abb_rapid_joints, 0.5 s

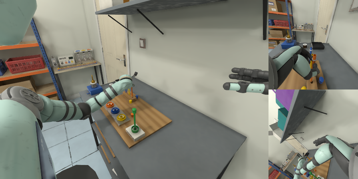R joints 38 69 2 121 -81 50 -117, 424 -161 452, -16 99 -5, 99 15 -6, 81, tips 13 -10 103, 18 89 104, 3 90 105. L joints 39 32 -4 85 15 -100 150, 637 447 148, 76 10 -64, 13 -99 1, 0, tips 14 -27 90, 16 -45 91, 6 -35 62. Torso joints 275. Base. Camera 147 -207 548, 54 69 -48, 78 -63 -3
T_ROB_R: MoveAbsJ [38.4,68.7,2.1,121.0,-81.3,50.3,-116.6], vmax, fine, tool0;
T_ROB_R: g_MoveTo 80.6;
T_ROB_R: Set_thumb [12.6,-10.3,103.3];
T_ROB_R: Set_index [17.8,89.0,104.3];
T_ROB_R: Set_middle [3.4,89.6,105.3];
T_ROB_L: MoveAbsJ [39.1,32.4,-3.7,84.7,15.4,-100.4,149.8], vmax, fine, tool0;
T_ROB_L: g_MoveTo 0.2;
T_ROB_L: Set_thumb [14.4,-26.9,89.7];
T_ROB_L: Set_index [15.7,-44.7,91.5];
T_ROB_L: Set_middle [5.6,-34.7,62.1];
Set_torso [275.4];
Set_base [0.0,0.0,0.0];

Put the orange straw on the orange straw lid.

T_ROB_R: MoveAbsJ [38.6,68.8,2.1,120.9,-81.3,50.4,-116.5], vmax, fine, tool0;
T_ROB_L: MoveAbsJ [22.0,39.6,7.1,110.8,31.6,-103.3,138.9], vmax, fine, tool0;
T_ROB_L: g_MoveTo 0.0;
T_ROB_L: Set_thumb [14.4,-27.2,89.5];
T_ROB_L: Set_index [15.7,-43.2,90.1];
T_ROB_L: Set_middle [5.5,-34.9,62.0];
Set_torso [274.4];
Set_base [0.1,-0.2,0.0];
